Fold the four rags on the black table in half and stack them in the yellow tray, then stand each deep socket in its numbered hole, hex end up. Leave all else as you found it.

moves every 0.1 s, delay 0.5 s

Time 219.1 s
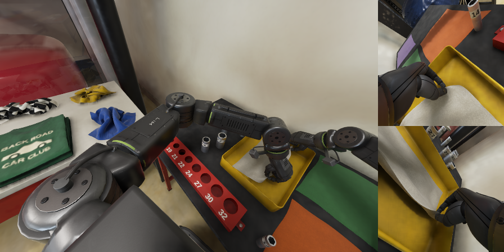C544 R612615333519597516437500578000t512534603i514546605m506538553r491536547l482535543e611556238 L573615302496598518438483577000t511466604i514454605m506462555r492465549l482465544e491561333 E536544

hold
hold
R499500500 L499500500
R499501499 L499502499499500499500
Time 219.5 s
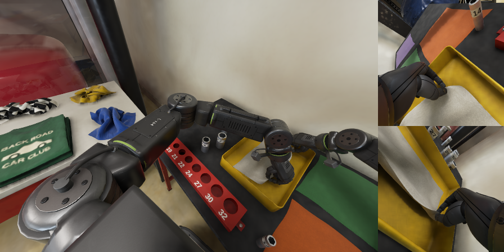C544 R612616332519597516437500578000t512534603i514546605m506538553r491536547l482535543e612557237 L573616301496598519438482577000t511466604i514454605m506462555r492465549l482465544e492562332 E536544

R499503499 L499503499498500499500
R500504498 L499504499497500498500
R500505498500500499500 L499505499497500497500
R500505498 L500506498496500497500
R500506498 L500507498496500497500
R500506498 L500507498496500497500
R500506498 L499507498496500497500
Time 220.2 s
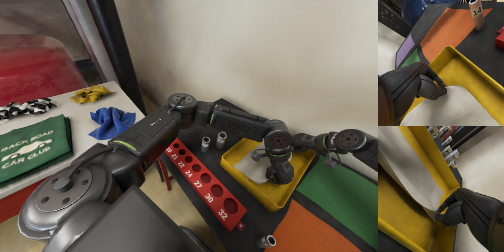C544 R612616332519597516437500578000t512534603i514546605m506538553r491536547l482535543e612557237 L574616301496598518438483577000t511466604i514454605m506462555r492465549l482465544e492562332 E536544

R500506498 L499506498497500497500
R500505498 L499505499497500497500
R500504498 L500504499
hold
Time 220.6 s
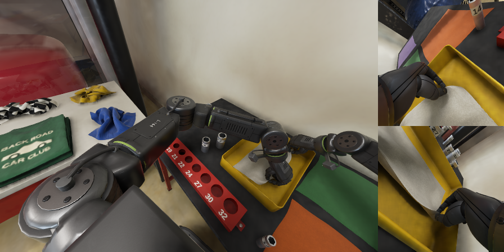C544 R613618332520597516437500578000t512534603i514546605m506538553r491536547l482535543e612558236 L574618300499599515438488577000t511466604i514454605m506462555r492465549l482465544e491565332 E536544

hold
hold
hold
Lt502496499i501504499
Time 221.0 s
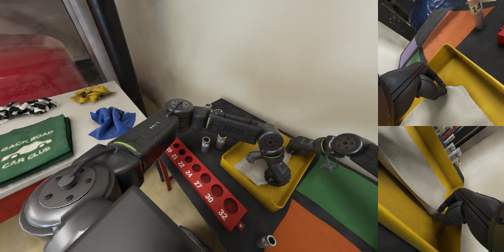C544 R613620331520597516437500578000t512534603i514546605m506538553r491536547l482535543e612559236 L574620300502599511438493578000t511466604i514454605m506462555r492465549l482465544e489567332 E536544

Lt502503500i500498500m500500502r500500502l500500501
Lt501512501i499490501m500501506r500502503l501502503
Lt501516501i499486501m500501504r500501505l500501505
Ll500501504
Lm499500502l500500503
Lr500500502
hold
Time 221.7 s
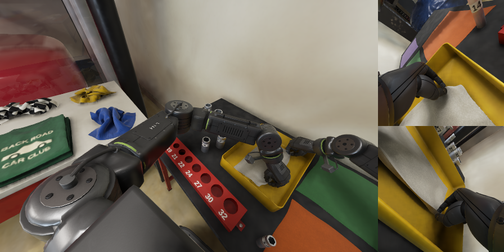C544 R613621331520597516437500578000t512534603i514546605m506538553r491536547l482535543e612559236 L574621300503599510438494578000t512466604i514454605m506462555r492465549l482465544e489568332 E536544

Lm500500502
hold
hold
hold
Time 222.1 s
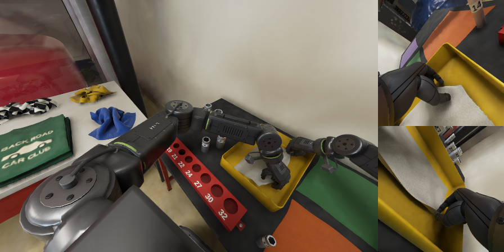C544 R613621331520597516437500578000t512534603i514546605m506538553r491536547l482535543e612559236 L574621300503599510438494578017t513481605i513440606m506463559r492466554l482467549e489568332 E536544

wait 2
L498498499499500499500
L498496499
L497493499498500499500
L497490500498500498500t500501500i500499500
L496488500498500498500
L495486500497500497500
L492486499
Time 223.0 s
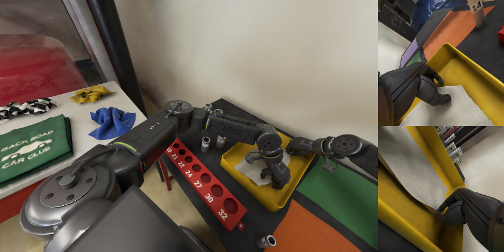C544 R613621331520597516437500578000t512534603i514546605m506538553r491536547l482535543e612559236 L574621300504599509438495578018t513482605i513439606m505464562r492466555l482467550e489568332 E536544

L490488497t500501500i499499500
L488491497e492494504
L488494497
L490496497
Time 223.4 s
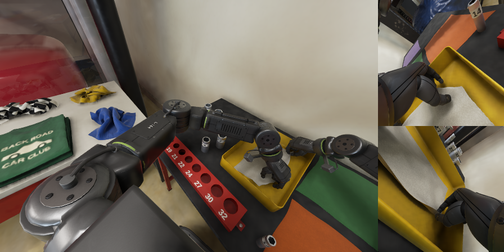C544 R613621331520597516437500578000t512534603i514546605m506538553r491536547l482535543e612559236 L574618299505600507437498578019t513483605i513439606m505463562r492466555l482467550e487568333 E536544

L492497497
hold
hold
hold
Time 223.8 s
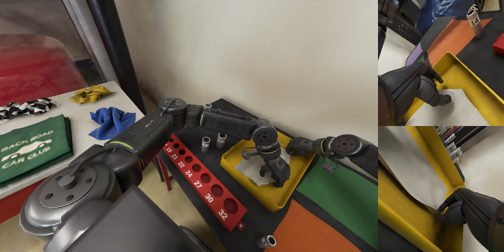C544 R613621331520597516437500578000t512534603i514546605m506538553r491536547l482535543e612560236 L571614299507600506437500578020t512484605i512438606m505463562r492466555l482467550e484567334 E536544

hold
L499501500
L499503501501499501500
L499506501t500501500i500499500
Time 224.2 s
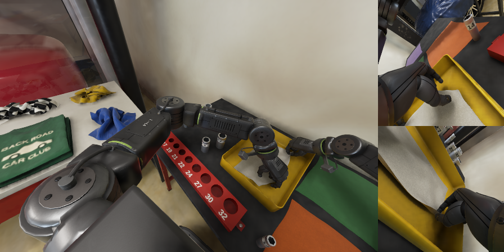C544 R613621331520597516437500578000t512534603i514546605m506538553r491536547l482535543e612560236 L569614298507600506437500578021t512484605i512438606m505463562r492466555l482467550e482566335 E536544

L499508501502499502500
L499511501503500502500
L499512501503500502500
L499513501
L499512501501500501500
L499509500
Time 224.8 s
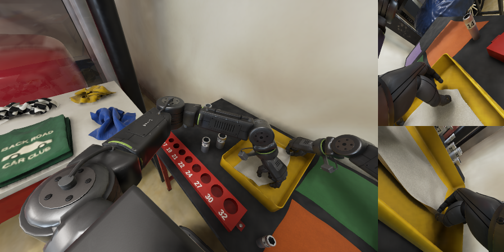C544 R613621331520597516437500578000t512534603i514546605m506538553r491536547l482535543e612560236 L569615299506600506437499578021t512484605i512437606m505463562r492466555l482467550e482566335 E536544

L499507500
hold
hold
hold
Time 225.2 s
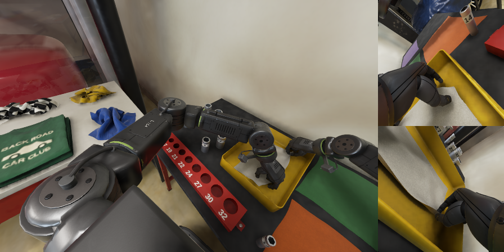C544 R613621331520597516437500578000t512534603i514546605m506538553r491536547l482535543e612560236 L569619299504600509437496577022t512484605i512437606m505463562r492466555l482467550e483567335 E536544

hold
hold
hold
L499500500
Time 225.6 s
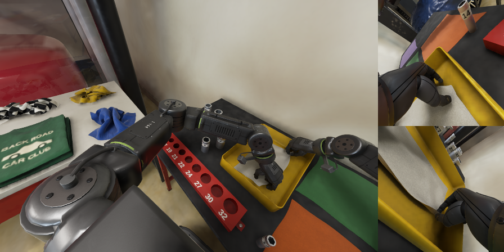C544 R613621331520597516437500578000t512534603i514546605m506538553r491536547l482535543e612560236 L569621299503600509437495577022t512484605i512437606m505463562r492466555l482467550e483568334 E536544

L499501500
L499502500
hold
L499502499
hold
L499501499
L499501500
L499502500i500499499
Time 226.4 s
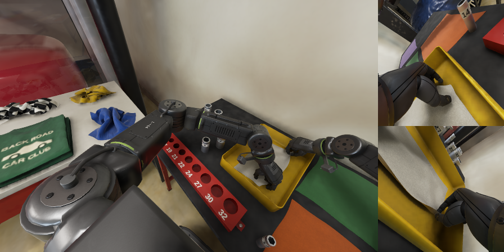C544 R613621331520597516437500578000t512534603i514546605m506538553r491536547l482535543e612560236 L569622300504600509437495577022t512484605i512437606m505463562r492466555l482467550e483569334 E536544

L499501500
hold
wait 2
Lt500497499i500501500
Lt501492499i501506500m500500499r500500499l500500499
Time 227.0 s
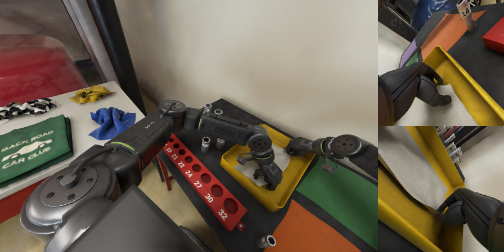C544 R613621331520597516437500578000t512534603i514546605m506538553r491536547l482535543e612560236 L569622300504600509437495577022t512484605i512437606m505463562r492466555l482467550e483569334 E536544

L499500499500500499500t501488498i501511499m500500497r500500497l500500498
L499500500499500499500t501486497i502514497
Lt501491498i501510498m500500497l501500498
Lt501491498i501509498m500500497r500500498l501500498
Lt500496500i500503500r500500498
L500500499t500493499i500506499m500500497r500500498l500500498
Lr500500498l500500498
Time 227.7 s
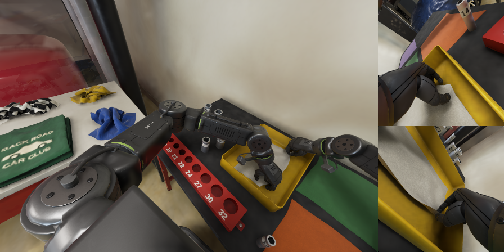C544 R613621331520597516437500578000t512534603i514546605m506538553r491536547l482535543e612560236 L569622300504600509437496577013t513478604i513440605m505463561r492466554l482467549e483569334 E536544

L499501499t500497500i500503500m500500498r500500498
L499501500t499499500i500501500m500500498r499500498l500500498
Lt499500500i500500501m500499499r499499499l500499499
Lt500501501m500499500
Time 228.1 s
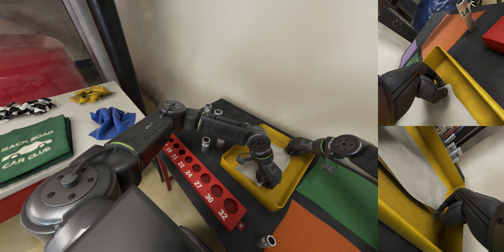C544 R613621331520597516437500578000t512534603i514546605m506538553r491536547l482535543e612560236 L569623300504600508437497578000t514468602i514452603m505463557r492466551l483467547e483570334 E536544

Lt500502501i500499500m500500502r500499501l500499501
Lt500502501i500499500l500500501
Lt500504501i500498501m500499503r500500503l500501503
Lt499504501i499498501m500500504
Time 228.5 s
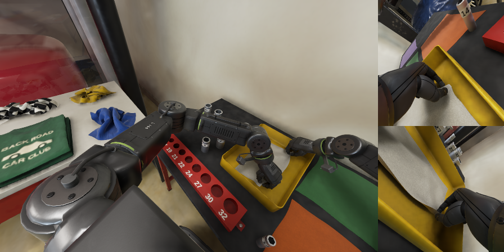C544 R613621331520597516437500578000t512534603i514546605m506538553r491536547l482535543e612560236 L569623299504600508437497578000t514467603i513451604m505463555r492466549l483467545e483570334 E536544

L499500499t499505501m500500503
Lm500500502r500500502l500500501
Lt500504501i499497501m500500502l500500501
Lr500500502l500500501
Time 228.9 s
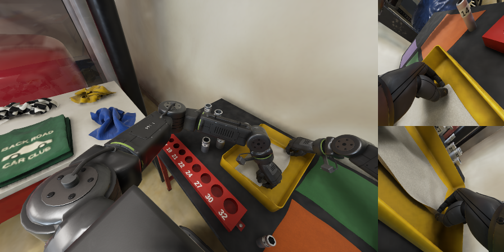C544 R613621331520597516437500578000t512534603i514546605m506538553r491536547l482535543e612560236 L569623300504600508437497578000t513468603i514450604m505463556r492466549l482466545e483570334 E536544

Li499496501m500500502r500500502l500500501
Lm500500502l500500501
Lr500500502l500500501
Li499497501
Li499497501l501500501
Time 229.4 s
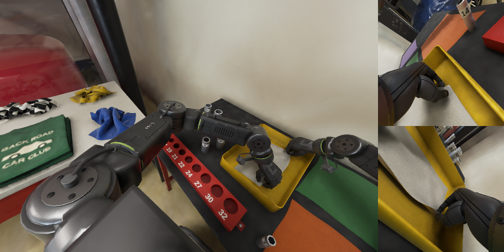C544 R613621331520597516437500578000t512534603i514546605m506538553r491536547l482535543e612560236 L569623300504600508437497577003t512472604i513450605m505463560r492466553l482467548e483570334 E536544

hold
Rt502509497i502490496 Lt501501500i499496501
Rt501501499i500498499m500499503r500500501l501498502
Rt501490501i499508500m500500505r500499504l501498505
Rt500487501i498511501m500499506r500498505l501498506
Rt500487501i498512501 Lt500499500
Rt500493501i499506501m500500502l500500503
Rt500498500m500500502r500500502
Li499496501
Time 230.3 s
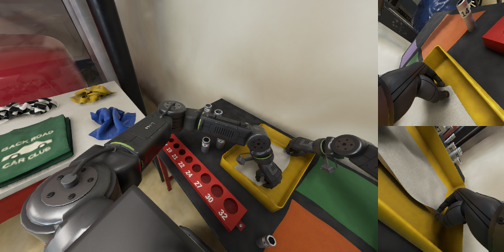C544 R613621331520597516437500578000t512534603i514546605m506537554r491536548l482534544e612560236 L569623300505600508437497578006t513474605i513449605m505463562r492466556l482467550e483570334 E536544

Rr500500502
Rm499500502 Li499495501
hold
Rr500499501
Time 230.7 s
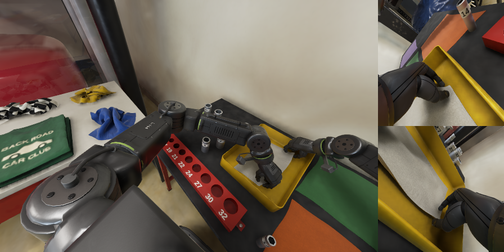C544 R613621331520597516437500578014t513521605i512558606m506537560r491535553l482533550e612560236 L569623300505600508437497578005t513474605i513449605m505463562r492466556l482467550e483570334 E536544

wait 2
R499497499 L499499500500500499500t500500499i499494500
R499494500t500499500 L499495500t500501499i499493500
R498489500 L499490500500500498500
R496484501501500500500i500501499 L498485501t500503500
R494481503 L495481504501501498500i500501500
R491480507t500498500i500502500 L492480506501501497500t500506501i501499500
R488482511t500496500i500504500 L489481510501501497500t500506501i501497500
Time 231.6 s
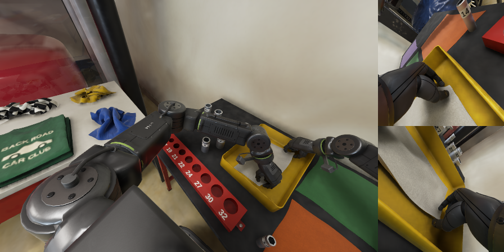C544 R613621331520597516437500578013t513521604i513558606m505536562r492534556l482533550e612560236 L569622300505600508437497578006t513473604i513446605m505463562r492466556l482467550e483570334 E536544

R484486514 L486484512501500497500t500504501i500499500
R481490516t500494500i500505500 L485488513501500497500t500506500i500495500
R480493517t500497500i500502500e489495519 L485492513t500502500i500499500e488499503
R480495518t500494500i500506500e488496520 L485494513500500498500t500507500i500493500e483497504
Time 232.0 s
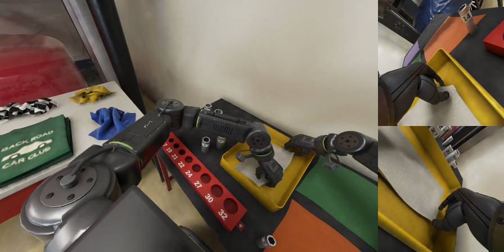C544 R612616332520597517437500578014t513520604i513558605m505536562r492534556l482533550e612558236 L568618300507599508437498578010t513476604i512443606m505463562r492466556l482467550e481568335 E536544

R480496518t500498500i499502500 L485495514500500498500t500501500i500499500
R480496518t500494500i499506500 L484495515t500506500i500494500
R480496517t500498500i500502500 L484495514501500498500t500501500i500499500
R481496516t500494500i500506500 L485496512t500506500i500494500
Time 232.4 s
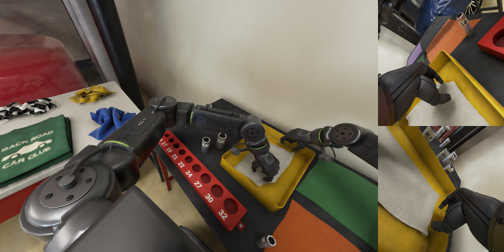C544 R608612336520597517437500578022t512515604i513563605m505536562r492534556l482533550e611555239 L564613304510599509437499578019t513482605i513439606m505463562r492466556l482467550e476566337 E536544

R484497514t500498500i500502500 L487497511501500498500t500501500i500499500
R487498511t500496500i500504500 L490497508t500506500i500494500
R490498508 L492497506t500506500i500495500
L495498504
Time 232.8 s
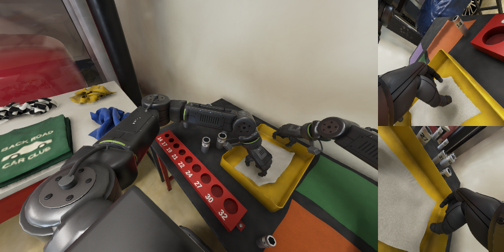C544 R602611342520597516437500578029t512511604i512568605m505536562r492534556l482533550e607554245 L560612309512599509437500578025t513486605i513435606m505463562r492466556l482467550e470566338 E536544

hold
R498499500
hold
hold
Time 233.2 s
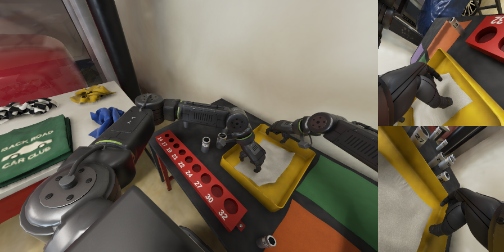C544 R597610347520597516437500578034t512507604i512572605m505536562r492534556l482533550e604554249 L556611312514598510437501578032t512491605i513430606m505463562r492466556l482467550e465565339 E536544

hold
hold
hold
R500499498 L500499498
L501499498
